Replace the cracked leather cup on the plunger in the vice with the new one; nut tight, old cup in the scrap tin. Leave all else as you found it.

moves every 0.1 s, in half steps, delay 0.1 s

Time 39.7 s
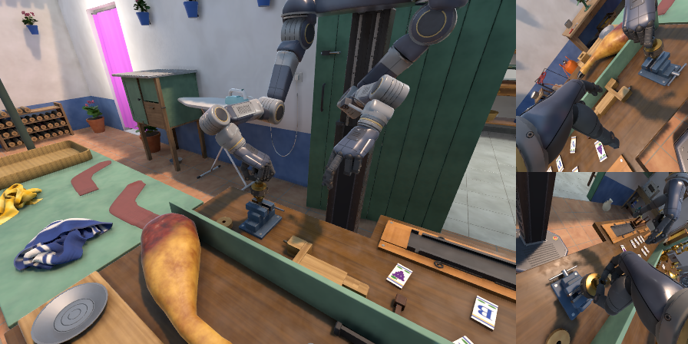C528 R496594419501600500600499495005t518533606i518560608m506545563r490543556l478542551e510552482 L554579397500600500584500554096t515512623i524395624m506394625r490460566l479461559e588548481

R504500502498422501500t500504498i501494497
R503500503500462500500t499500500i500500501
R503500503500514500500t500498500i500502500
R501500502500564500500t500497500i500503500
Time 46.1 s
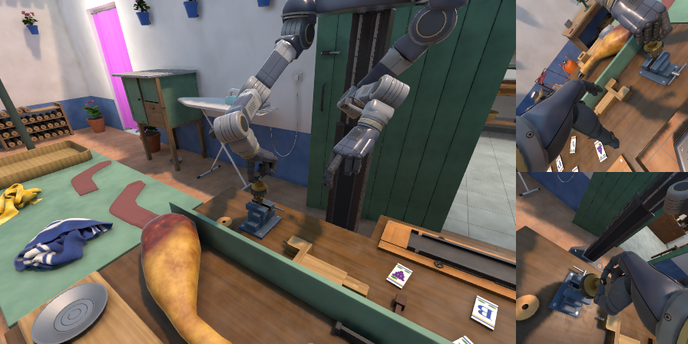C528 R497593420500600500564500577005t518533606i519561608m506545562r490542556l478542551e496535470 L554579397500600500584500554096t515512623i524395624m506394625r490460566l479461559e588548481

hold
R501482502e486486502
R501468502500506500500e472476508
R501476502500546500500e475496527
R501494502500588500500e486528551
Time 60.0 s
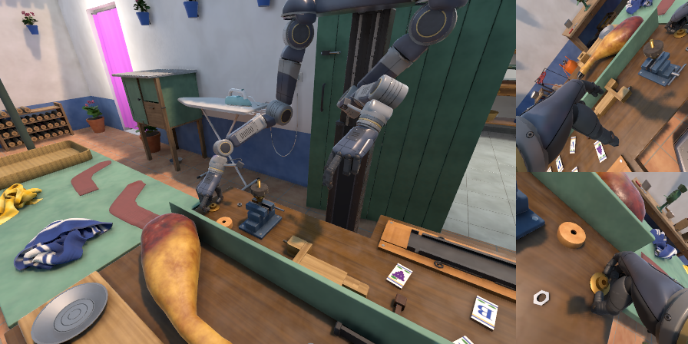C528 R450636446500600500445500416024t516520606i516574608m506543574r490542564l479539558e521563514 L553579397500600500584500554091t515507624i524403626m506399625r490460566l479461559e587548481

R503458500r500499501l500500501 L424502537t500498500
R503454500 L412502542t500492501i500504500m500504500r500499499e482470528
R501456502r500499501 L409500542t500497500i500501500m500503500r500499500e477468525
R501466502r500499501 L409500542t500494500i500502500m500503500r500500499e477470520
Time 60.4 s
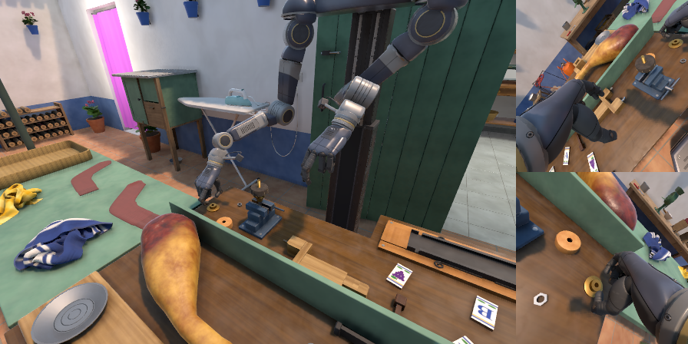C528 R450628446500600500445500416024t516520606i516574608m506544574r490541565l478539559e523563515 L537580404500600500584500554076t515499625i524408626m506406625r490460566l479461559e585543487

R503478500 L409502542t500502500i500499500r500500501e478470514
R503488500 L409508542r500500501e478472508
L412514539r499500500e476476502
R503498500 L416522538r500500499e476482497
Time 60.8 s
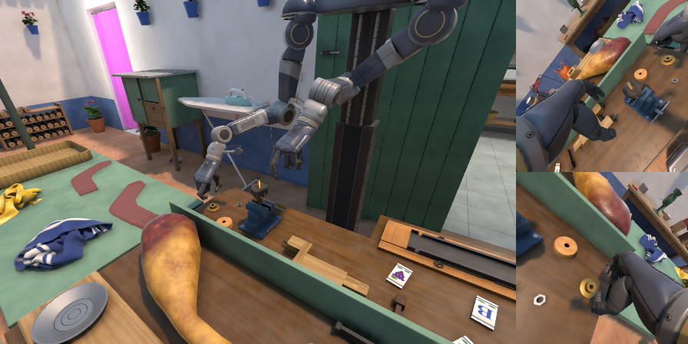C528 R450623446500600500445500416024t516520606i516574608m506544574r490540566l479539559e524563515 L516581413500600500584500554073t515497625i524409626m506409625r490460566l479461559e580536490

L425528536e479486491
L446526526e485490492
L466518516
L485508507
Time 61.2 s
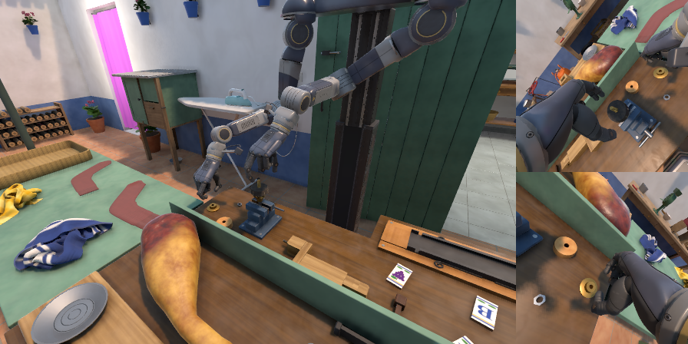C528 R450623446500600500445500416024t516520606i516574608m506544574r490540566l479539559e524563515 L499586420500600500584500554074t515498625i524409626m506409625r490460566l479461559e575533488

hold
hold
hold
hold
hold
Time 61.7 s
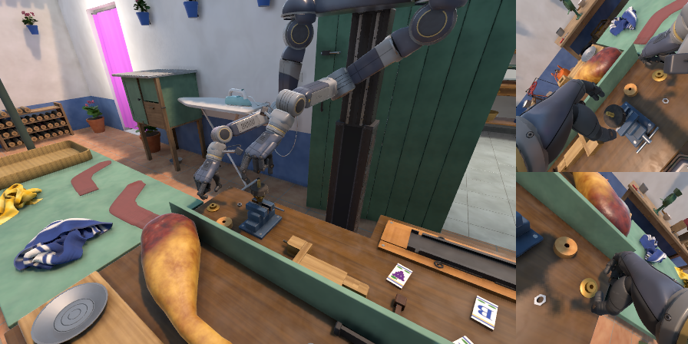C528 R450623446500600500445500416024t516520606i516574608m506544574r490540566l479539559e524563515 L496588421500600500584500554074t515498625i524409626m506409625r490460566l479461559e574532488

hold
L504498499
hold
L506498500
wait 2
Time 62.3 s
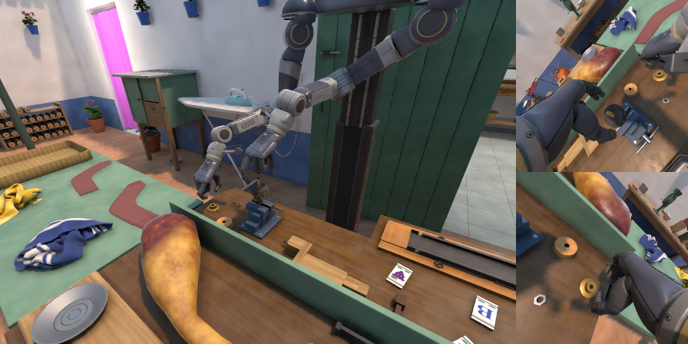C528 R450623446500600500445500416024t516520606i516574608m506544574r490540566l479539559e524563515 L497587421500600500584500554074t515498625i524409626m506409625r490460566l479461559e574533488

hold
L503506500
L503516500
L502532499
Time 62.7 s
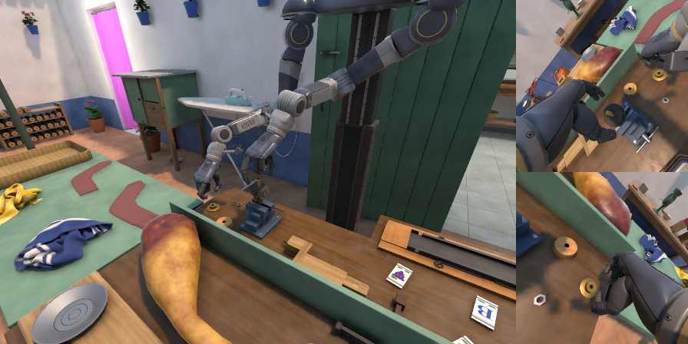C528 R450623446500600500445500416024t516520606i516574608m506544574r490540566l479539559e524563515 L497589421500600500584500554074t515498625i524409626m506409625r490460566l479461559e575533488

L502544499
L504544499
L503534500t500497500i500504500m500504500
L503518500m500505500
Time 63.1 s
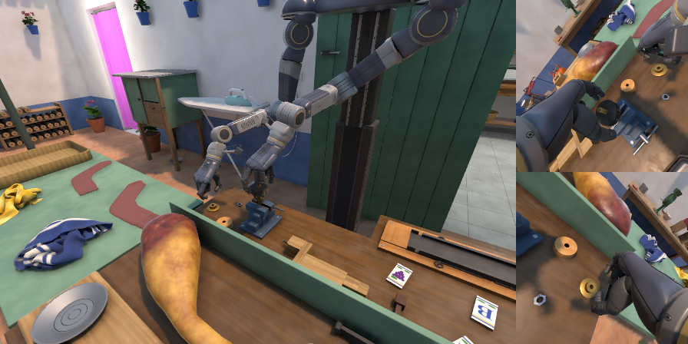C528 R450623446500600500445500416024t516520606i516574608m506544574r490540566l479539559e524563515 L497598420500600500584500554074t515498625i524409626m506409625r490460566l479461559e576536486

Lt500497500i500504500m500505500
Lt500497500i500504500m500505500
Lt500497500i500505500m501505500
Lt500497500i500505500m501505500
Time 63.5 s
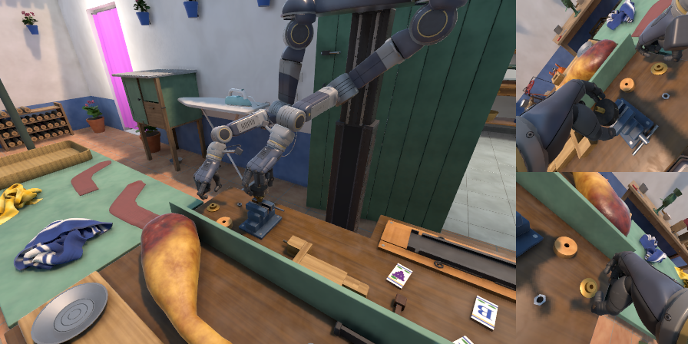C528 R450623446500600500445500416024t516520606i516574608m506544574r490540566l479539559e524563515 L497599420500600500584500554064t515494625i524415626m506416625r490460566l479461559e576537485

Lt500497500i500505500m500505500
Lt500496500i500505500m500505500
L503498500500498500500i499500500m499500500
Lt500496500i500499500m500499500
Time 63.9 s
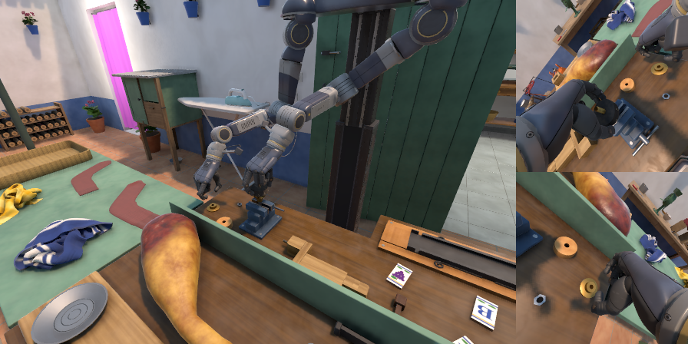C528 R450623446500600500445500416024t516520606i516574608m506544574r490540566l479539559e524563515 L496599420500600500584500554055t515490625i524420626m506420626r490460566l479461559e576537485

Lt500496500
Lt500496500
Lt500499500i500502500m500502500
Rt500500501i500501502m500500501 Lt500495500i499504500m500505499r500500499l500499499
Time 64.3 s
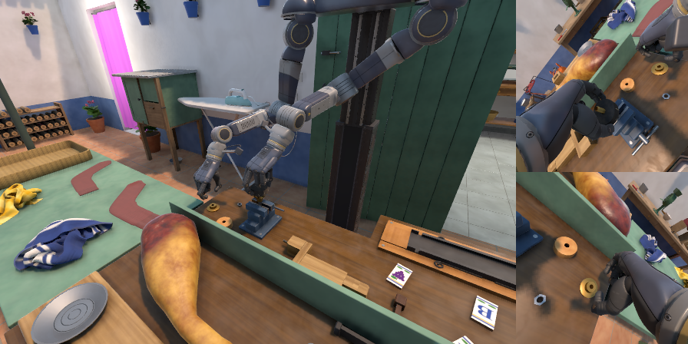C528 R450623446500600500445500416024t516520606i516574608m506544574r490540566l479539559e524563515 L497599420500600500584500555054t515487625i524418626m506418626r490460566l479461559e576537485

Rt501495509i500507511m499501512 Lt500490499i499506500m500507499r500500497l500500497
Rt502485516i501519516m498510532 Lt500489498i499506499l501500497
Rt500475515i505526513m499539546 Lt501488498i500506499m500507498r500500497l501500497
Rt499476507m501559535 Li500506499r500500497
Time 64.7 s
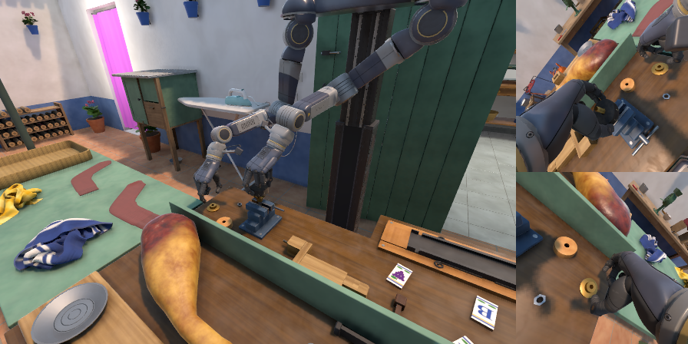C528 R450623446500600500445500416045t518509620i517590623m505548600r490540566l479539559e524563515 L497599420500600500583500555052t515487624i523420625m506420625r490460563l479461557e576537485

Rt499485501i506506500m502543515 Lm500507499r500500497l500500498
Rt499494499i504503499m502525501 Lr500500497l500500498
Rt499497499m500510499
Rm500506500 Lr500499497l500499498
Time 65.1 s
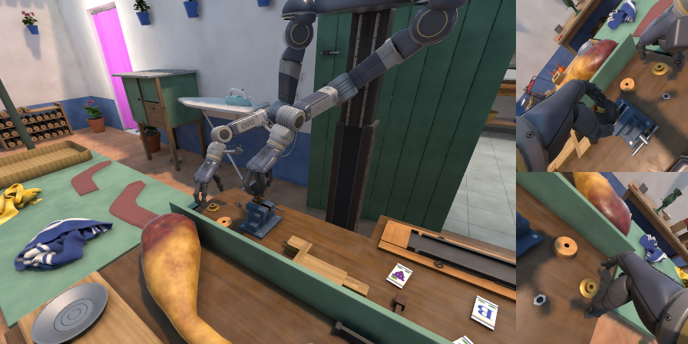C528 R450623446500600500445500416096t516490623i523601626m506603625r490540566l479539559e524563515 L497599420500600500583500555052t515487624i524420625m506420625r491460559l479461554e576537485

hold
Ri500503499
Lr499499499l500499499
R503498500498498501500t500510502i500496501m500496500
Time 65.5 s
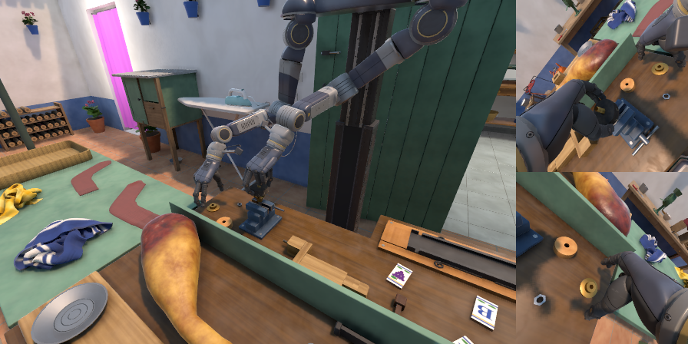C528 R450623446500600500445500416096t515488623i524604625m506607625r490540566l479539559e524563515 L497599420500600500583500555052t515487624i524420625m506420625r491459557l479460552e576537485

R508498493498494501500t500511502i500488501m500488500
R511498485500488500500i500489500m500488500 Lr500498499l500499499
R518496472501476502500t499505500i500493499m500495500
R523496462500468500500t499503500i500499499m500495500 L501496502
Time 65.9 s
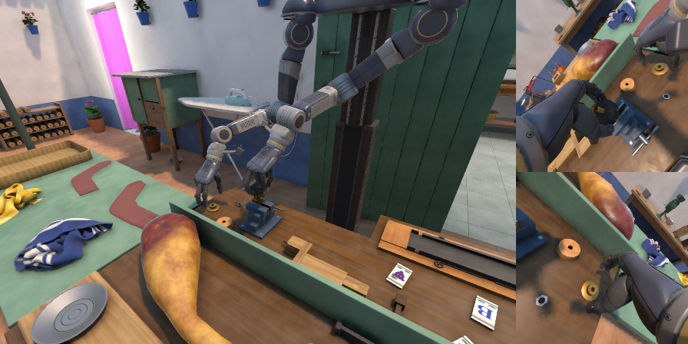C528 R451623444500600500451500413080t516499625i524592626m506595625r490540566l479539559e523563515 L497599420500600500583500555052t515487624i524420625m506420626r490458556l478458551e576537485

R526496459500466500500t500503500 L503484500
R526494457500464500500t500504500i500497500 L503472500e492486509
R527494455500464500500t500501500i500499500 L504466502
R526494457500464500500 L504466502
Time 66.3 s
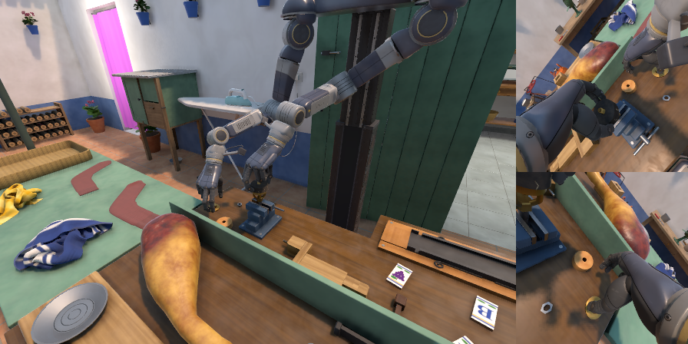C528 R457622434500600500477500403073t515503625i524590625m506591625r490540566l479539559e517562513 L497595420500600500583500555052t515487624i524420625m506420626r490457556l478458551e576536486

R527496458500464500500i500501500 L503466500
R526496457498466501500i500501500 L503466500
R526496457497466500500 L510466496
R526494459500466500500e457476474 L520468493
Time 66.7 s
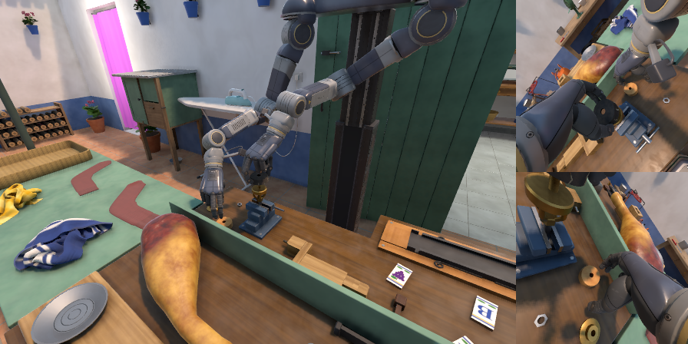C528 R462622425500600500504500400074t515502625i524591625m506591625r490540566l479539559e509559509 L497588420500600500583500555052t515487624i524420625m506420626r490457556l478458551e575533488

R519494470500474500500 L545476482
R513496481500484500500 L569484470e518512506
R509498492 L588490461e522520504
R506498498 L597490459e524526498
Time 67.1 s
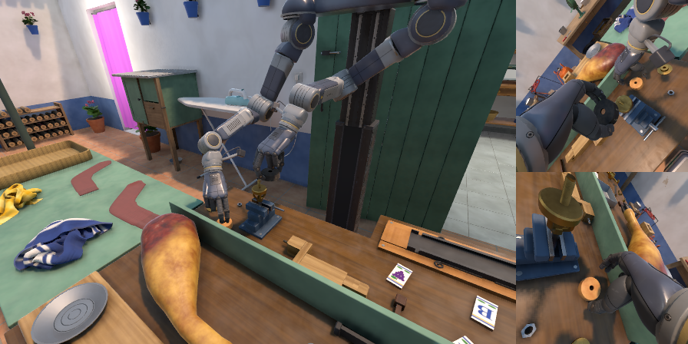C528 R465621419500600500521500402074t515502625i524591625m506591625r490540566l479539559e502555504 L508583415500600500583500555052t515487624i524420625m506420626r490457556l478458551e577534489

L601490458e525528492
L598490458e522528486
L597492456e518528481
L597492456e514528477
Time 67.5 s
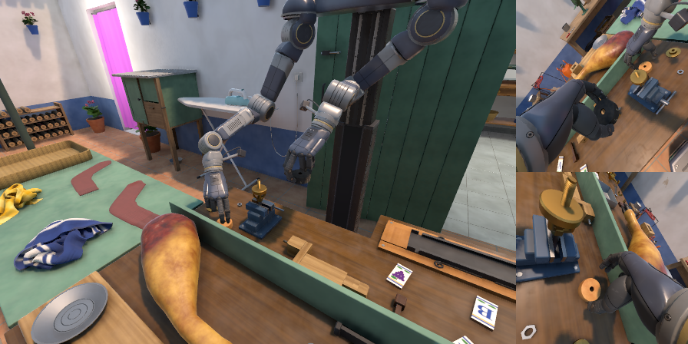C528 R466621419500600500521500402074t515502625i524591625m506591625r490540566l479539559e502555504 L529581406500600500584501555052t515487624i524420625m506420626r490457556l478458551e583540488

L597490459e511528472
L591490461500502500500e508526469
L570494471
L545496482
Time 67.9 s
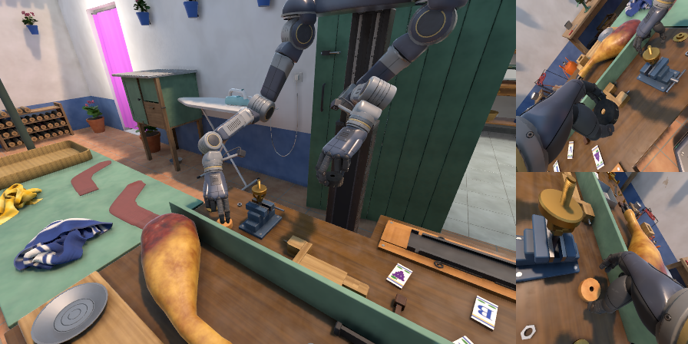C528 R466621419500600500521500402074t515502625i524591625m506591625r490540566l479539559e502555504 L549579398499600500584501554052t515487624i524420625m506420626r490457556l478458551e587546483

L523498490
hold
hold
hold
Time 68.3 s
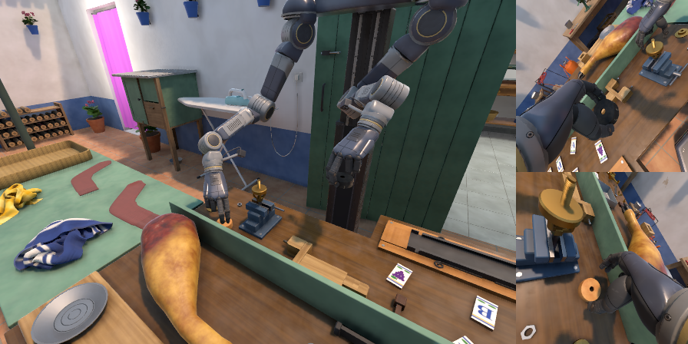C528 R466621419500600500521500402074t515502625i524591625m506591625r490540566l479539559e502555504 L553579396500600500584500554052t515487624i524420625m506420626r490457556l478458551e587548480

hold
R501504502500498500500
R500514503
R500530503
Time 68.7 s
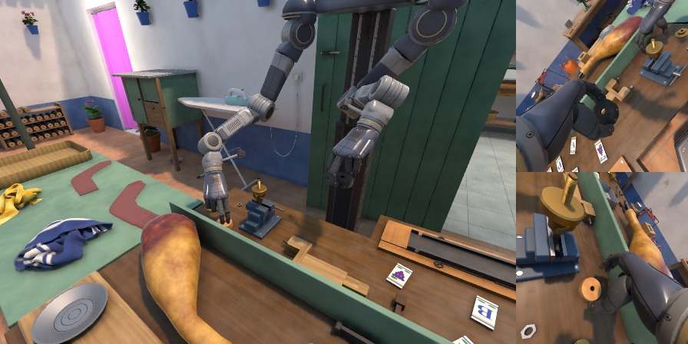C528 R465622419500600500521500402074t515502625i524591625m506591625r490540566l479539559e501555504 L553579396500600500584500554052t515487624i524420625m506420626r490457556l478458551e587548480

R498544504
R500542503
R501532502t500503500i500496500m500496500
R501516502498498501500t500504500i500495500m500495500
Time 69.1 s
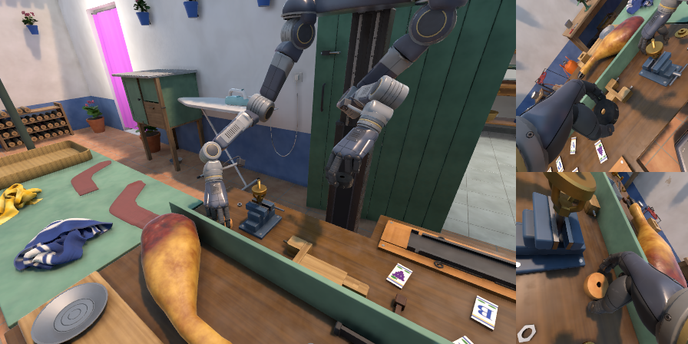C528 R465631419500600500521500402073t515502625i524591625m506591625r490540566l479539559e501554501 L553579396500600500584500554052t515487624i524420625m506420626r490457556l478458551e587548480

Ri500495500m500495500
R503498500500500500500t500503500i500495500m500495500
Rt500504500i500495500m500495500
Ri500495500m500495500
